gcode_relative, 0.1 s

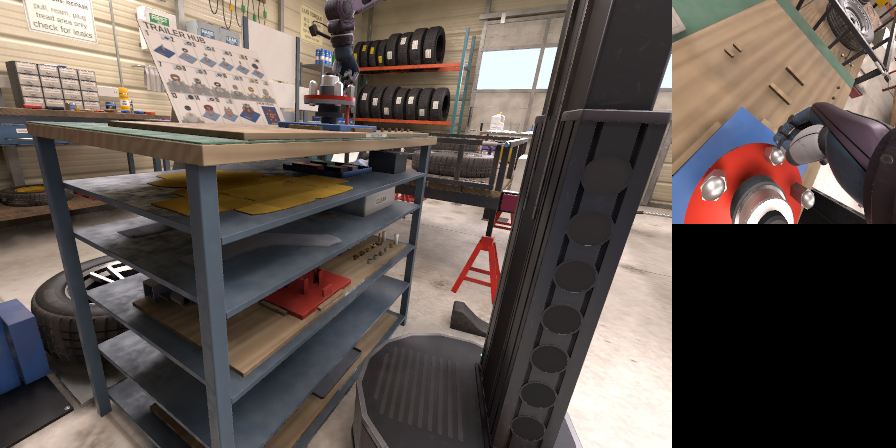R 442 -232 979, 9 35 -93, -23 -90 -37, 0, tips 17 47 98, 21 51 105, 5 43 102, -8 35 49, -18 34 44. Base. Camera 125 707 891, 29 -91 -30, -95 -32 5

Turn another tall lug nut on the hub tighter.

G91 G1 X-0.4 Y-1.6 Z0.0 A0.0 B0.0 C0.0 S9.8
M100 (base) -0.1 0.2 0.1
